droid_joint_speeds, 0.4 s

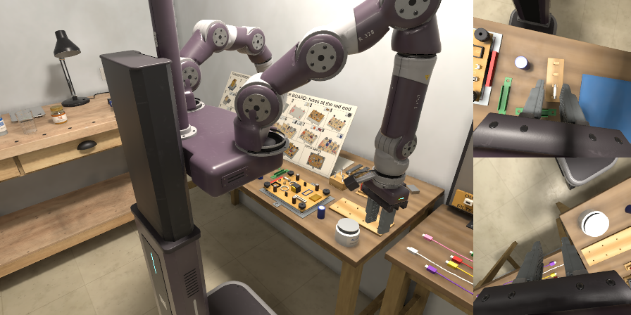R joints 53 51 -5 136 -39 -1 5, 238 -416 156, 0 1 -100, 32 95 1, 33. L joints 1 52 37 72 0 44 -1, 371 193 82, -43 -1 -90, -1 100 0, 29. Torso joints 821. Base. Camera -385 -696 678, 52 71 -47, 79 -61 -5

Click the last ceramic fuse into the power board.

[0.00, 0.00, 0.01, 0.00, 0.00, 0.00, -0.01, 0.65, 0.10, 0.25, -0.02, -0.18, 0.06, -0.05, 0.03, 0.69, 0.000, 0.000, 0.000, 0.000]
